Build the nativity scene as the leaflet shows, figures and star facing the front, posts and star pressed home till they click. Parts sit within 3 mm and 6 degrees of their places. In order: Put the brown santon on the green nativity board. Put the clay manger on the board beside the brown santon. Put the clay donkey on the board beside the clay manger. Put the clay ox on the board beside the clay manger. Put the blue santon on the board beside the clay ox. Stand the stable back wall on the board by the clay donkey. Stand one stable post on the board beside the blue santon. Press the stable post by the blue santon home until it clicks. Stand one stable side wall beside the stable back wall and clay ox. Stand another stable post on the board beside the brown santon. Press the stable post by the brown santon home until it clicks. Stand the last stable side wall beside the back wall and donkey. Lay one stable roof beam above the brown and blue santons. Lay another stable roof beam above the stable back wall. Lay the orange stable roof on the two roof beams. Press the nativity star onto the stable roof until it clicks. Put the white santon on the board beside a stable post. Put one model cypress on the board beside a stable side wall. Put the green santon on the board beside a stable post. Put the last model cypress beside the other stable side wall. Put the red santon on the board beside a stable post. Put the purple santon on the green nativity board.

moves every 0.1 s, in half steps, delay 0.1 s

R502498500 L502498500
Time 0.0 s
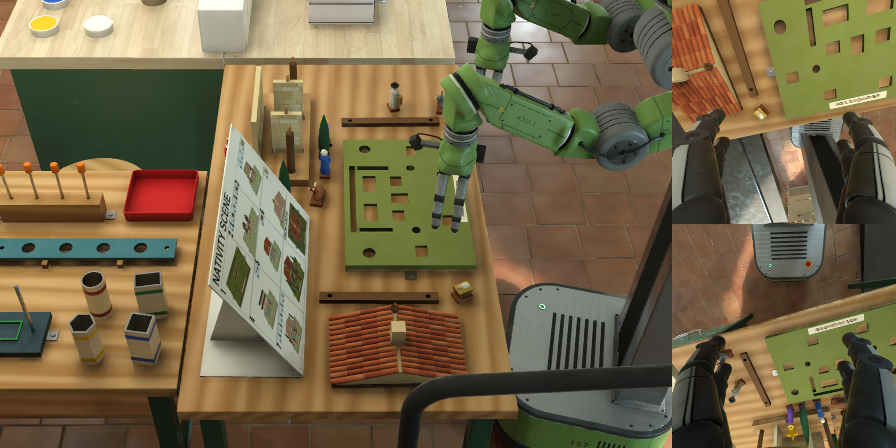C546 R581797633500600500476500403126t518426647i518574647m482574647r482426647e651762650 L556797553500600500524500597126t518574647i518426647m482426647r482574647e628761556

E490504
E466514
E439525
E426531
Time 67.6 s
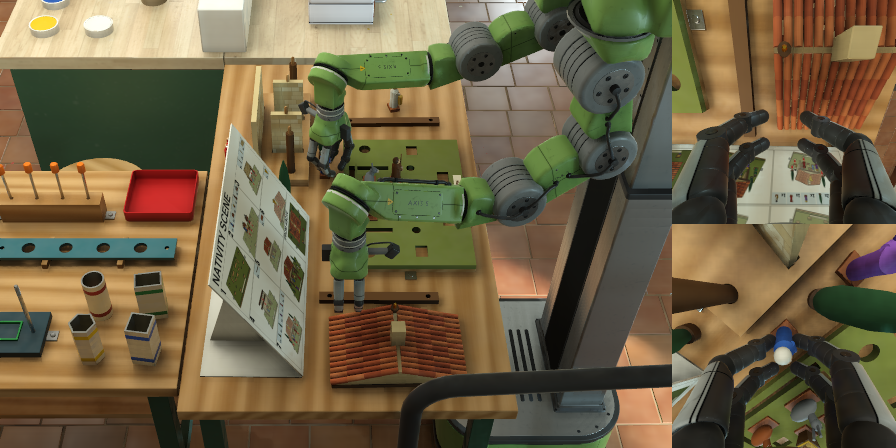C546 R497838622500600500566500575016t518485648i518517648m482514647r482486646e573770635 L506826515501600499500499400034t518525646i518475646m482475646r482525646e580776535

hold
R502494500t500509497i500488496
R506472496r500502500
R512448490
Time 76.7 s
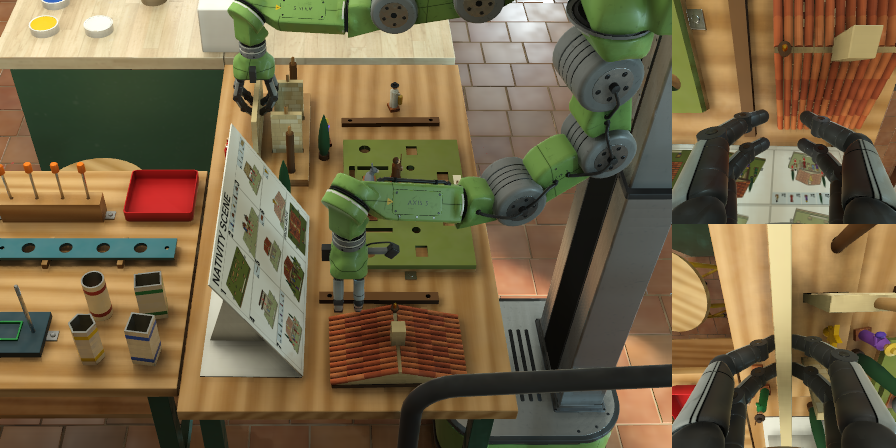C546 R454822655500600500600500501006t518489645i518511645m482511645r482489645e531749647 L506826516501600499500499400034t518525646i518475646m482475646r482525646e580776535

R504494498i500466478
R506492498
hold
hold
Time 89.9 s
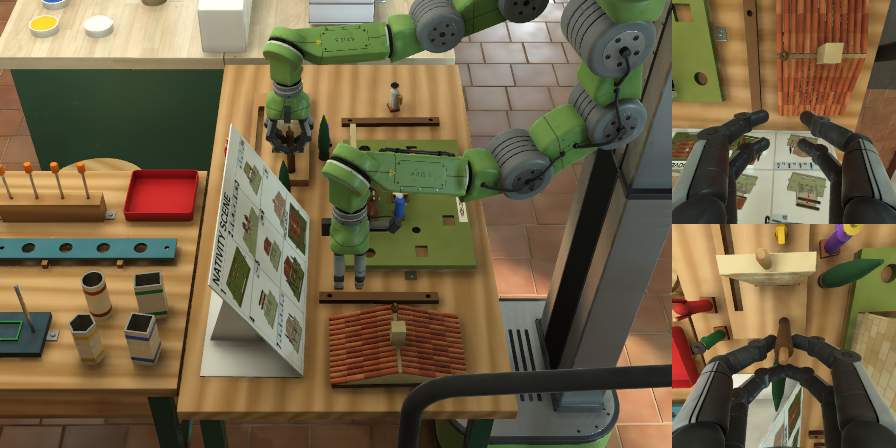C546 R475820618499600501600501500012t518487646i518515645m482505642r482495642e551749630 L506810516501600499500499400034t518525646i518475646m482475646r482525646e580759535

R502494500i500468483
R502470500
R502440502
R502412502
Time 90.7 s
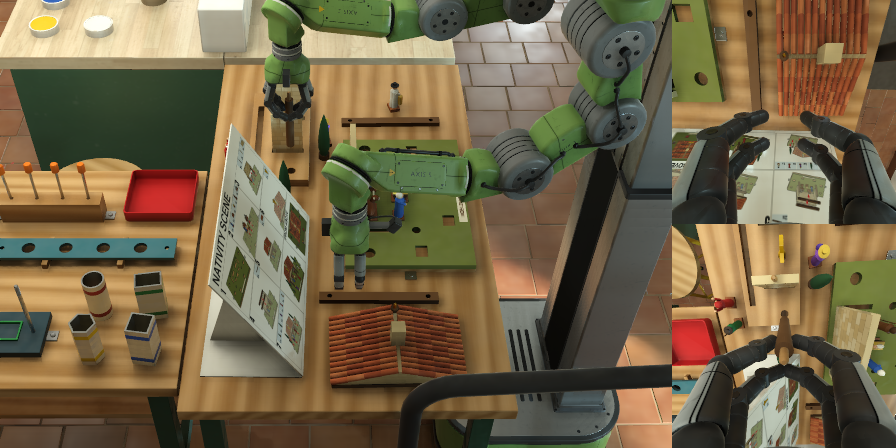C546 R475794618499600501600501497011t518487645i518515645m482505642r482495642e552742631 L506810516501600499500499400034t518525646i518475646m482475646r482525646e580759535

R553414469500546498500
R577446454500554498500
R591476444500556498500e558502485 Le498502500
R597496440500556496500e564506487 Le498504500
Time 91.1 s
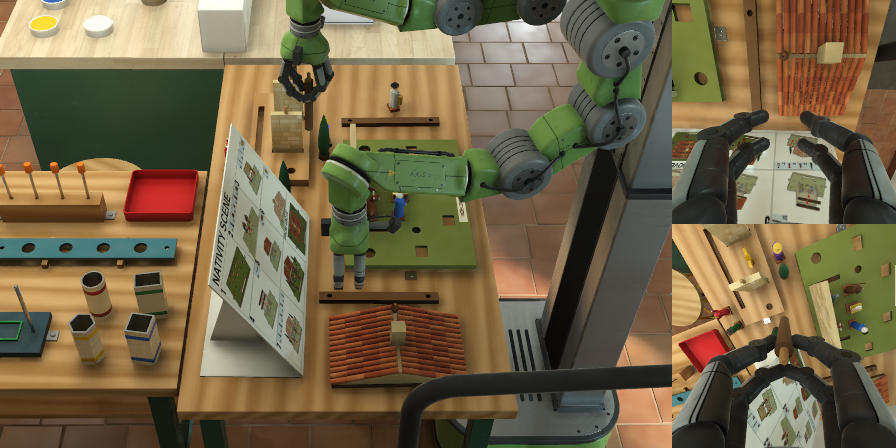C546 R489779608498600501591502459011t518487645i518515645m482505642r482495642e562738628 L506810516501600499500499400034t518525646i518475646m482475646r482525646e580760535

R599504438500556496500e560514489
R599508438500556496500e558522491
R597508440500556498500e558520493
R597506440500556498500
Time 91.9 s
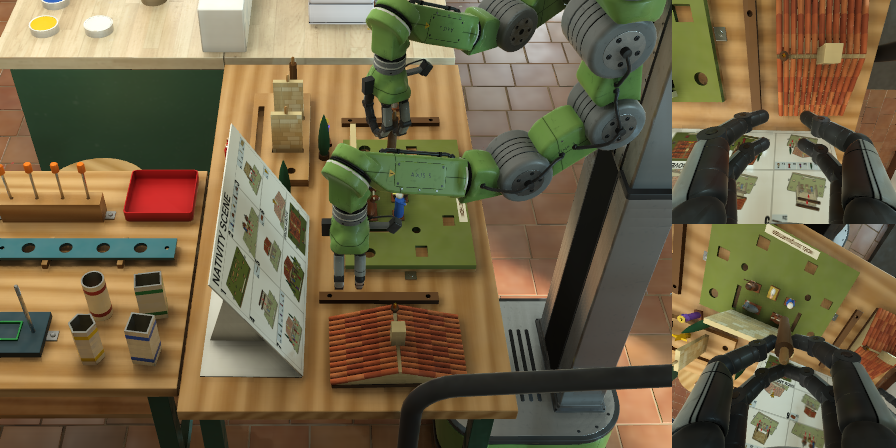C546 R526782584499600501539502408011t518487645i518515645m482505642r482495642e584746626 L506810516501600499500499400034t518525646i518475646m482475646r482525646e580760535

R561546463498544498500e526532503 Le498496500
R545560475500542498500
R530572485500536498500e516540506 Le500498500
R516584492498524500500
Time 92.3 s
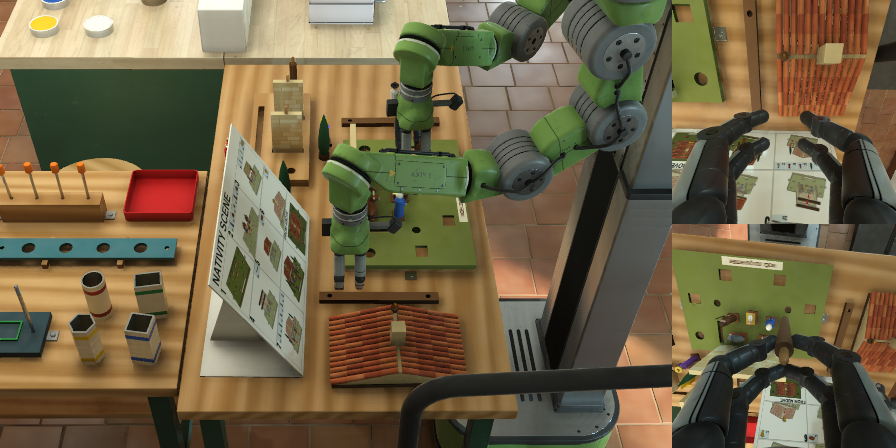C546 R538792577501600502509502400011t518487645i518515645m482505642r482495642e590752626 L506810516501600499500499400034t518525646i518475646m482475646r482525646e580760535

R508590496498512500500
R504576500e508530508
R504558502e508518508 Le500494500
R502532502
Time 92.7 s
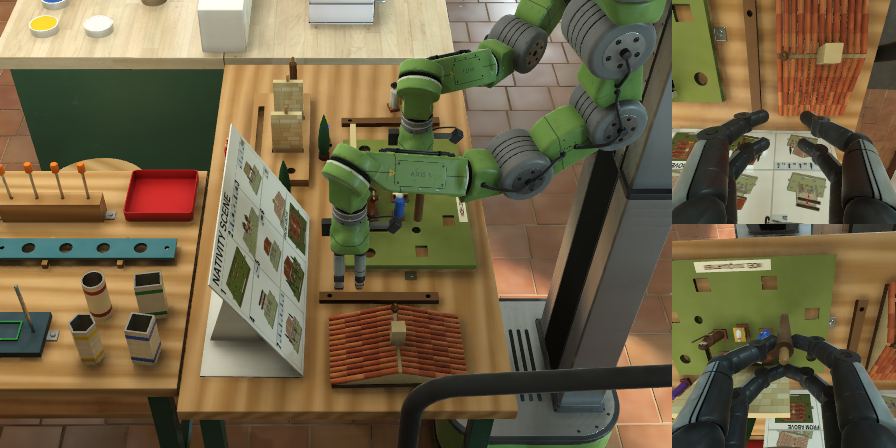C546 R539809575501600501500501400011t518487645i518515645m482505642r482495642e592760627 L506810516501600499500499400034t518525646i518475646m482475646r482525646e580759535

R502512502
hold
hold
R500506504
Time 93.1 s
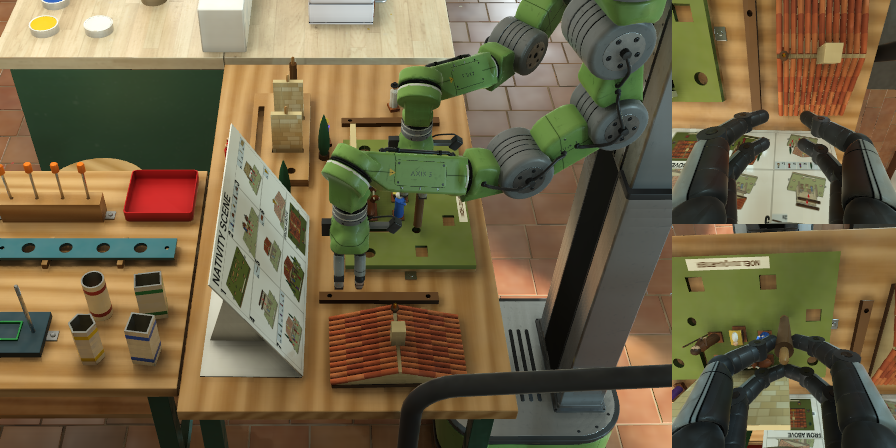C546 R539812575501600501501501400011t518487645i518515645m482505642r482495642e593762628 L506810516501600499500499400034t518525646i518475646m482475646r482525646e580759535

R500514504
R500514502
R502512502
R502512502
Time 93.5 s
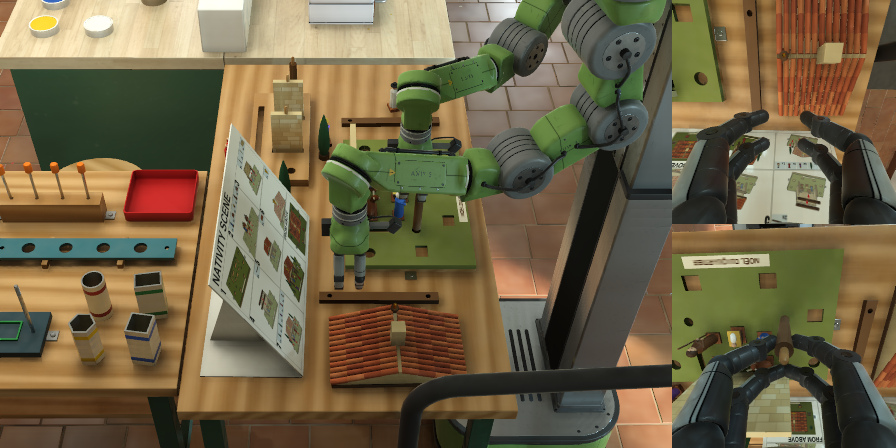C546 R539815576501600501501501400011t518487645i518515645m482505642r482495642e593763628 L506810516501600499500499400034t518525646i518475646m482475646r482525646e580759535

R502512502
R502512500
R502512502
R502508502
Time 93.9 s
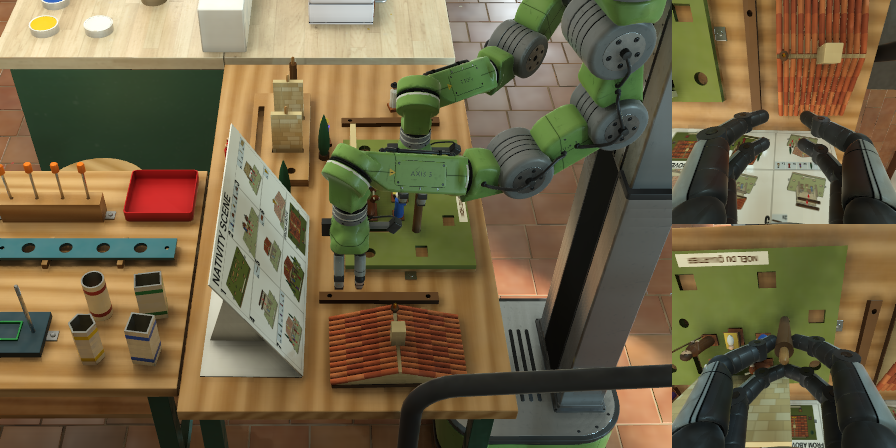C546 R539818576501600501501501400011t518487645i518515645m482505642r482495642e593764628 L506810516501600499500499400034t518525646i518475646m482475646r482525646e580759535

R502506502
hold
hold
Rt500517492i500475488m500483491r500517491
R502498502t500506498i500491497m500494498r500506498
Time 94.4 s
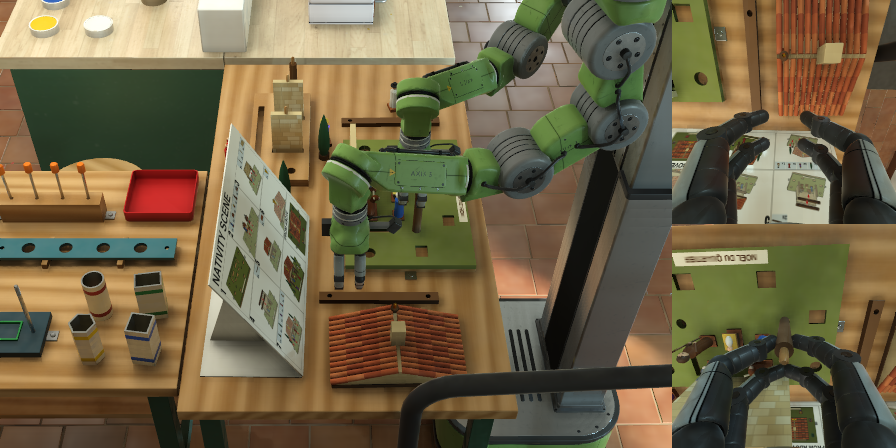C546 R539819576501600501501501400012t518487645i518515645m482505642r482495642e593764629 L506810516501600499500499400034t518525646i518475646m482475646r482525646e580759535

Rt500499500i500501500m500501500r500499500
R502498502t500499500i500501500
R502492502498500502500t500499500i500501500m500501500r500499500
R504484500498500504500t500498500i500502500m500502500r500498500
R504472500t500496500i500503500m500503500r500497500
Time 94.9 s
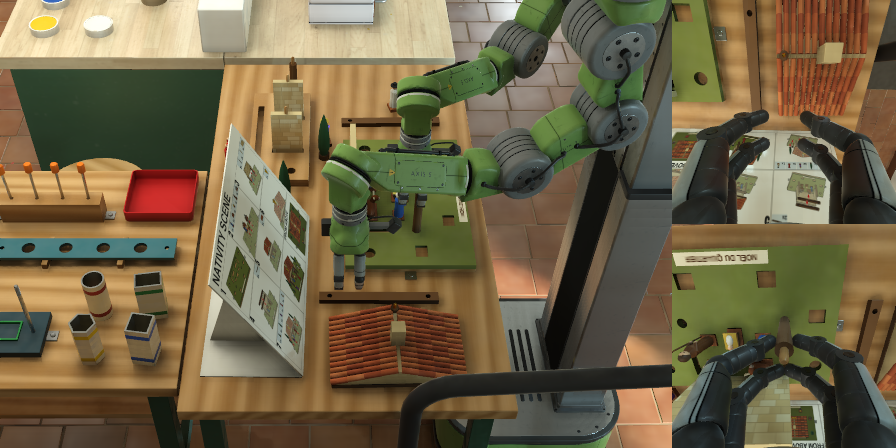C546 R539818576500600500501500400016t518484646i518517646m482507642r482493642e593764629 L506810515501600499500499400034t518525646i518475646m482475646r482525646e580759535

R502462500i500503500
R502464500m500507502r500493502
R502476500t500498500m500509503r500491503
Rm500509503r500491503
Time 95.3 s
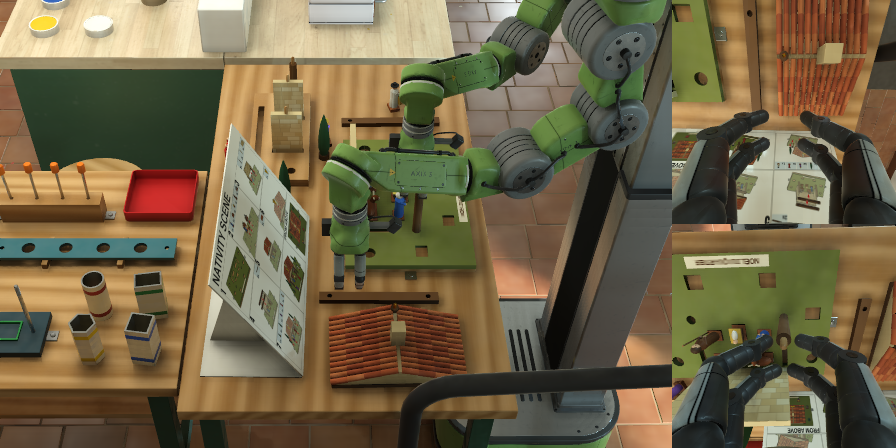C546 R539811575499600500501500400023t518481646i518520646m482514644r482486644e594762629 L506810516501600499500499400034t518525646i518475646m482475646r482525646e580759535

R502496502t500498500i500501500m500507502r500493502
R502498502i500501501
Rt500502500i500499500m500500501r500500501
Rt500504501i500496501m500497501r500503501
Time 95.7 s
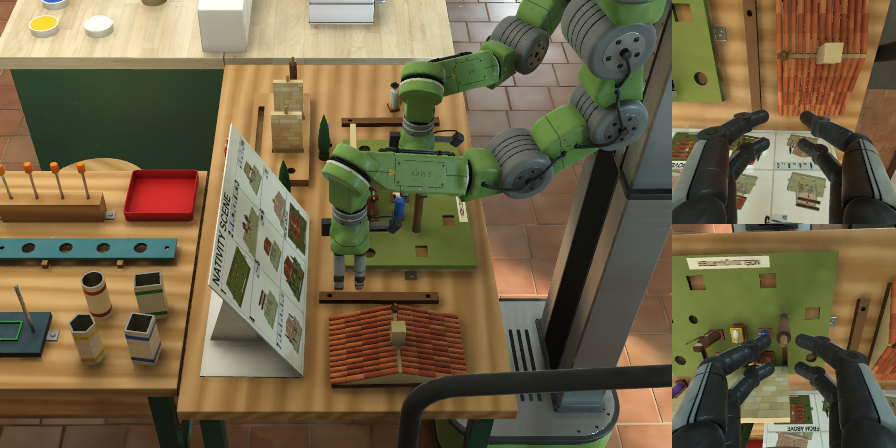C546 R539810575499600500501500400026t518479646i518521646m482520646r482480646e593762629 L506810516501600499500499400034t518525646i518475646m482475646r482525646e580759535

hold
Rt500504500i500495500m500496500r500504500
R502500502t500506500i500494500m500495500r500505500
Ri500494500m500495500r500505500
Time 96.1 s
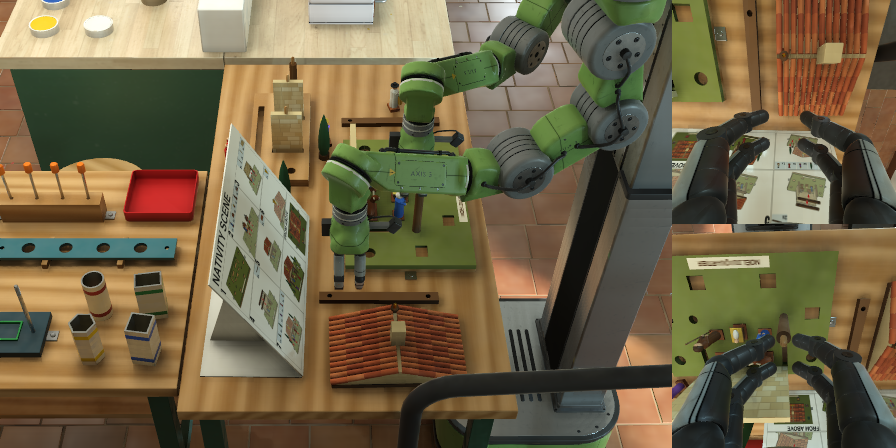C546 R539810575500600500501500400017t518484647i518516647m482516647r482484647e593762629 L506810516501600499500499400034t518525646i518475646m482475646r482525646e580759535

Rt500505500i500495500m500495500r500505500
Rt500505500i500494500m500495500r500505500
Rt500505500i500494500m500495500r500505500
Rt500501500i500499500m500495500r500505500
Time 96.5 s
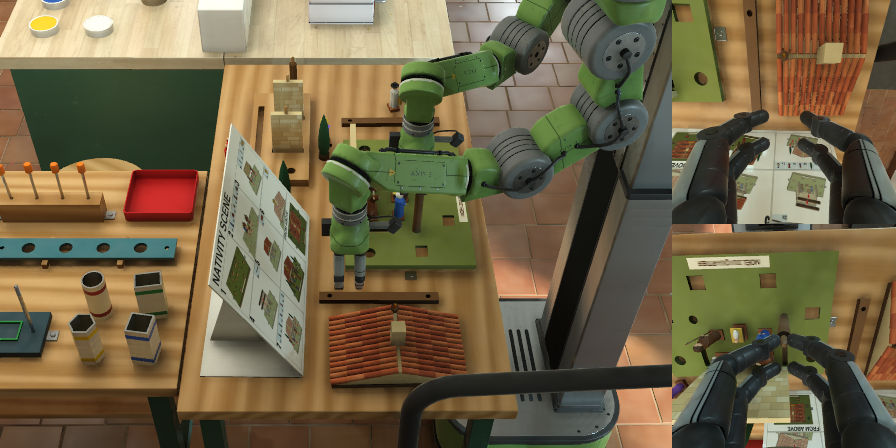C546 R539810576500600500501500400005t518490647i518511647m482511647r482489647e593762629 L506810516501600499500499400034t518525646i518475646m482475646r482525646e580759535

Rt500500499m500495500r500505500
Rt500506497i500490496m500494497r500506497
Rt500516493i500477489m500482490r500518490
Rt500524487i500466480m500472481r500528481
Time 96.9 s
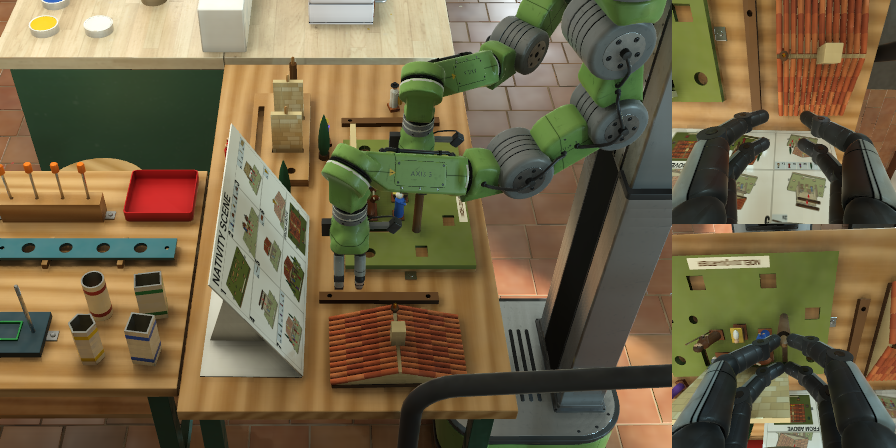C546 R539810576500600500501500400004t518490647i518510647m482506646r482494646e593762629 L506810516501600499500499400034t518525646i518475646m482475646r482525646e580759535

Rt500526485i500463476m500469479r500531479
R502500502t500525486m500470480r500530480
hold
R502502502
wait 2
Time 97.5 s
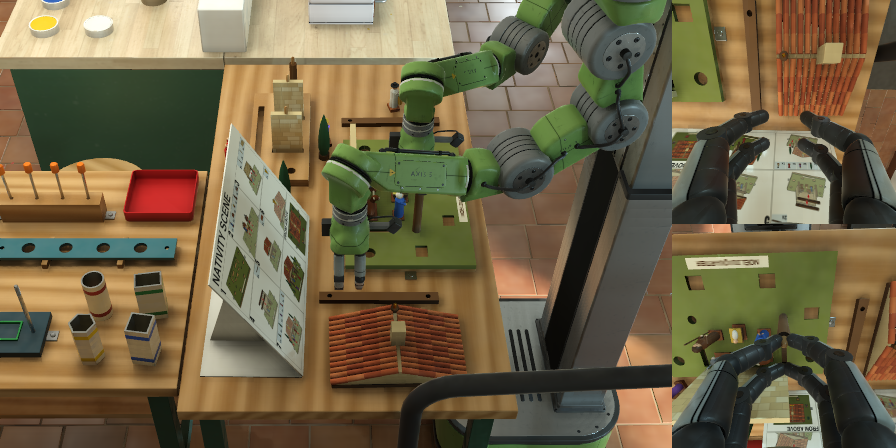C546 R539810575500600499501499400002t518492646i518510647m482505645r482495645e593762629 L506810515501600499500499400034t518525646i518475646m482475646r482525646e580759535

R502504504
R502506504
R502510504
R502512504
R504516504
R504516504
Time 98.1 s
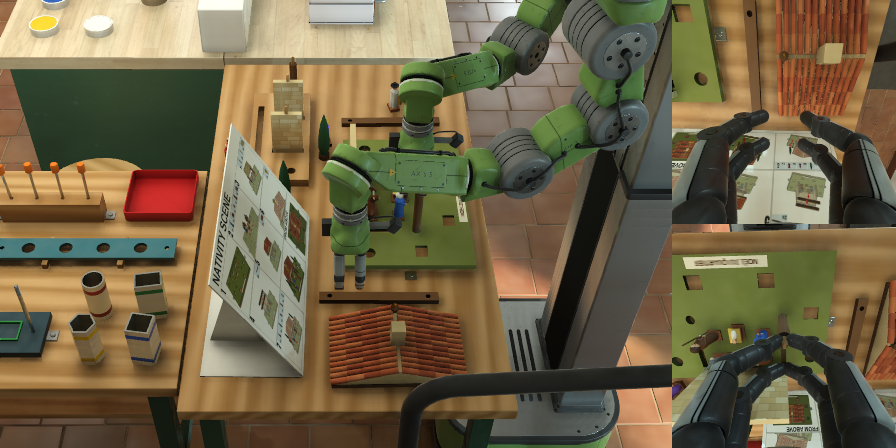C546 R539811575500600499501499400002t518492646i518511647m482505645r482495645e593762629 L506810515501600499500499400034t518525646i518475646m482475646r482525646e580759535

R504518506
hold
hold
R502512504
R502506506
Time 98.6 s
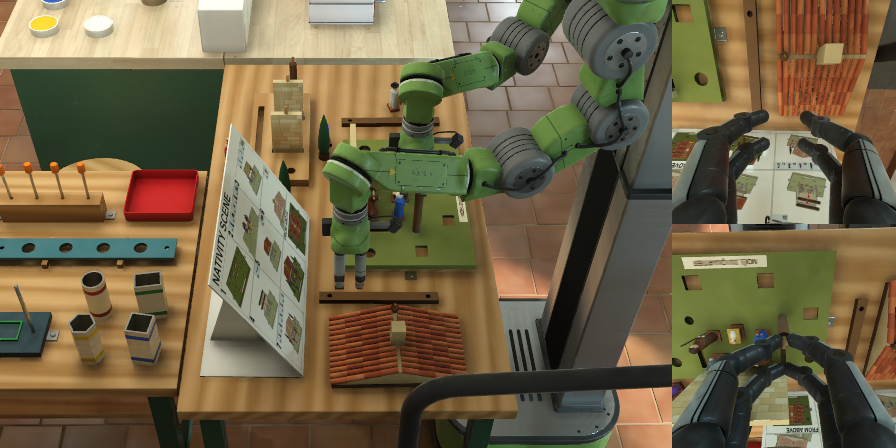C546 R539811575500600498501498400002t518492646i518510647m482505645r482495645e593762629 L506810516501600499500499400034t518525646i518475646m482475646r482525646e580759535

R504502504
R502498504
R502498502
R502498502
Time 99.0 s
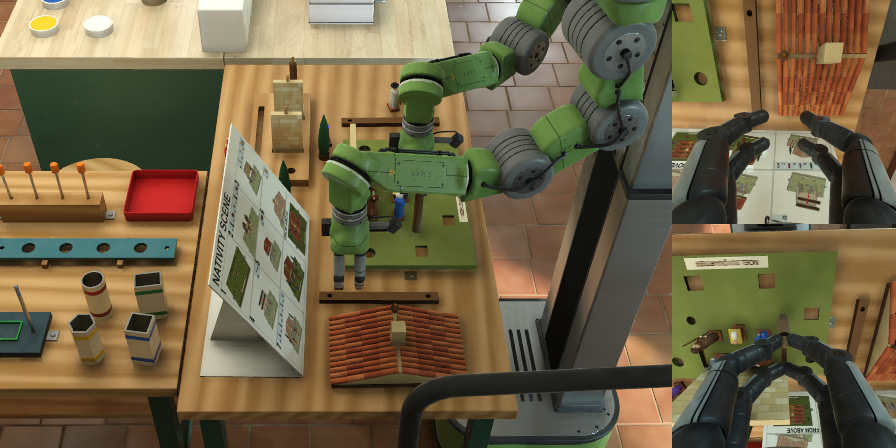C546 R539811575500600499501499400002t518492646i518511648m482505645r482495645e593762629 L506810516501600499500499400034t518525646i518475646m482475646r482525646e580759535

hold
hold
R502498502t500512494i500479490m500484492r500516492
R502496502t500499500i500499500m500499500r500501500
Ri500501500m500501500r500499500
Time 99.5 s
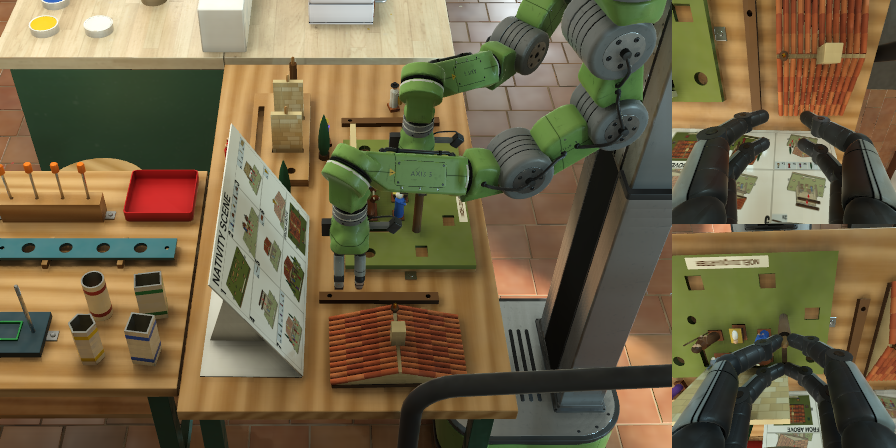C546 R539811575500600500501500400003t518492646i518511648m482505645r482495645e594762629 L506810515501600499500499400034t518525646i518475646m482475646r482525646e580759535

Rt500499500i500502500m500501500r500499500
Rt500499499i500503499m500501499r500499499
Rt500498499i500503499m500502499r500498499
Rt500491499i500507499m500509500r500491500
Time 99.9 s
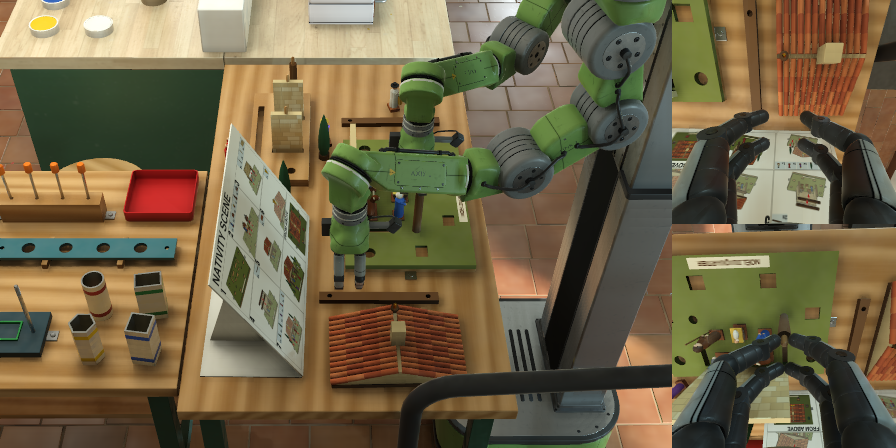C546 R539811576499600500501500400008t518489646i518513648m482508645r482493645e593762629 L506810516501600499500499400034t518525646i518475646m482475646r482525646e580759535

R502494502t500496500i500501500m500504501r500495501
R496474508t500493501i500505500m500509502r500491502
R486454518t500494501i500505500m500509501r500491501
R463448537
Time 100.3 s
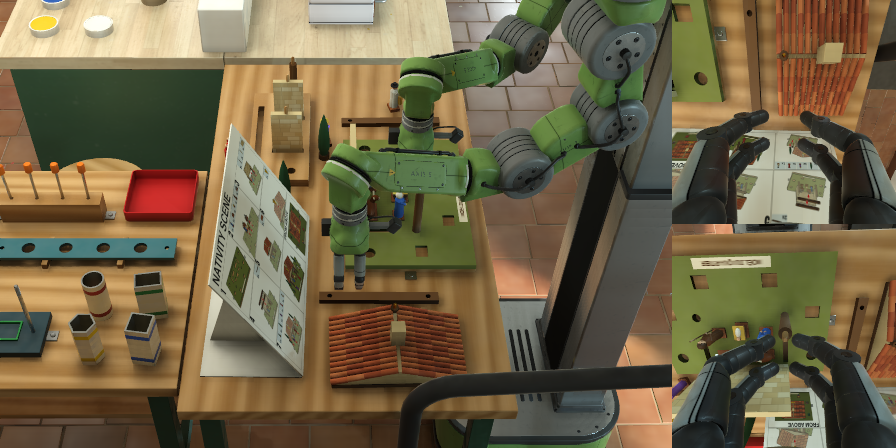C546 R538807576499600500501500400019t518482646i518518647m482515646r482485646e593761629 L506810515501600499500499400034t518525646i518475646m482475646r482525646e580759535

R441456559t500497500
R427472573
R420488578
R418498578
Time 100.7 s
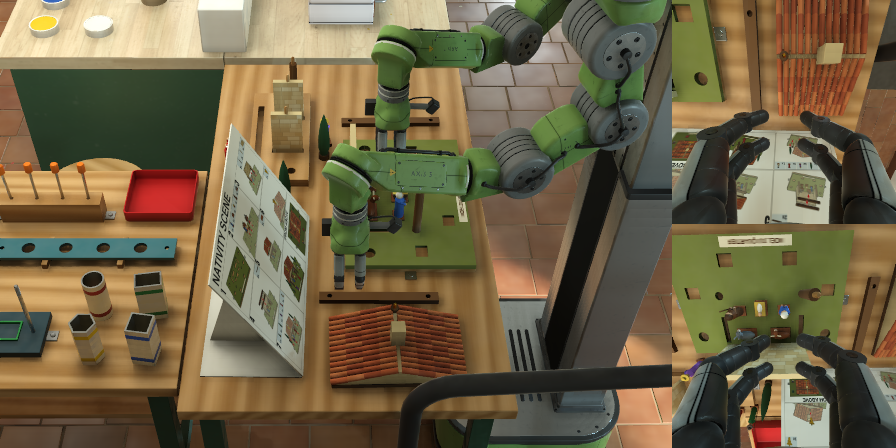C546 R525799589500600499501499400028t518478647i518522647m482521646r482479646e589756629 L506810516501600499500499400034t518525646i518475646m482475646r482525646e580759535

R418498578
R418498578
R418498578
R418498578
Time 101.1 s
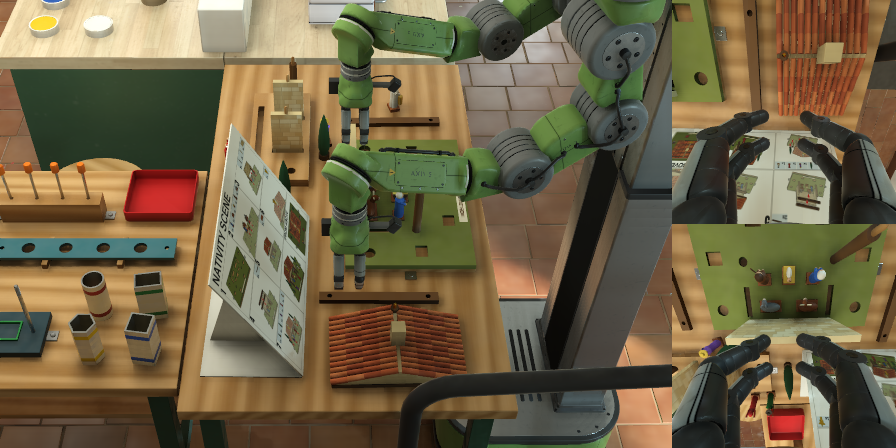C546 R507799606500600499501499400028t518478647i518522647m482522646r482478646e580754630 L506810516501600499500499400034t518525646i518475646m482475646r482525646e580759535

R420500578e440478513
R420500578e466482507 Le496504498
R420498578
R423500574
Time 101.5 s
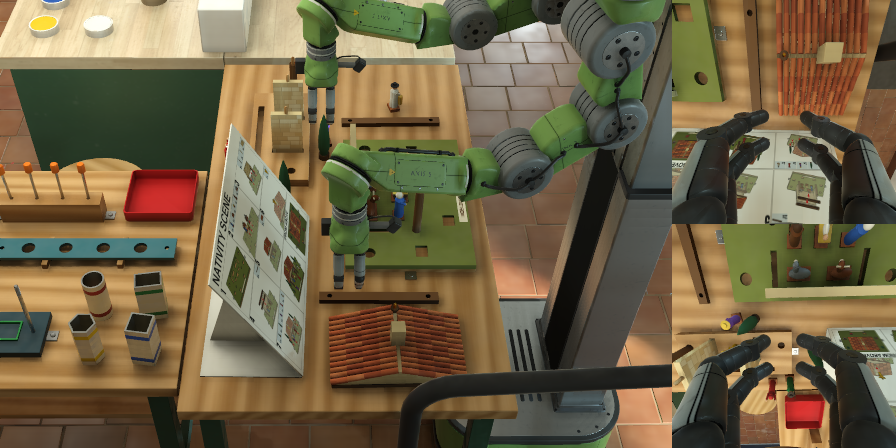C546 R490799622500600500501500400028t518478647i518522647m482522646r482478646e568750633 L506810516501600499500499400034t518525646i518475646m482475646r482525646e580759535

R427498567
R441506555
R453512545
R467518533
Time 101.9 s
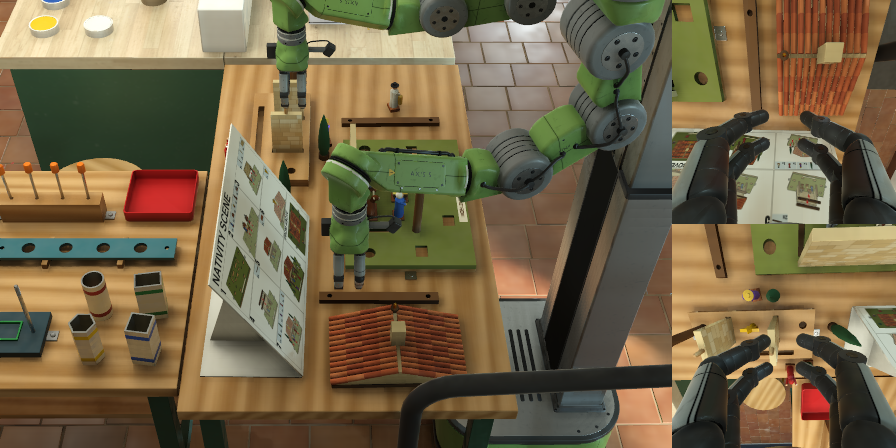C546 R476800636501600500501500400028t518478647i518522647m482522646r482478646e554745638 L506810516501600499500499400034t518525646i518475646m482475646r482525646e580759535

R480522522
R492516510
hold
hold
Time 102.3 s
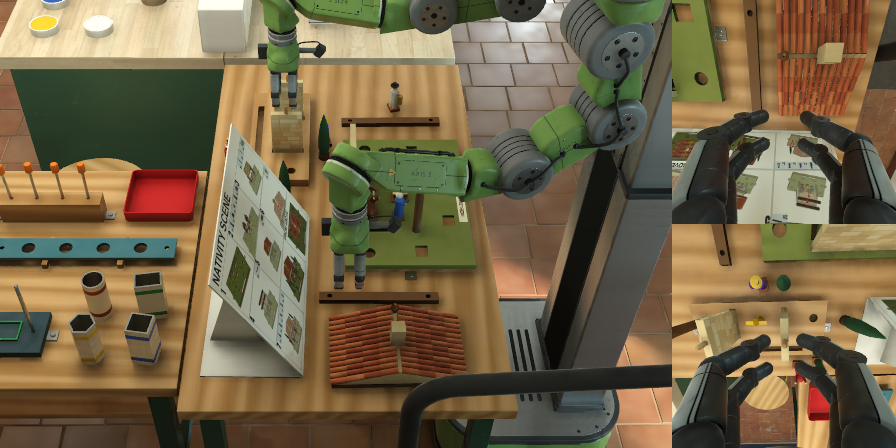C546 R472804640500600500501500400028t518478647i518522647m482522646r482478646e549745640 L506810516501600499500499400034t518525646i518475646m482475646r482525646e580759535

R502498498
hold
hold
R502520500
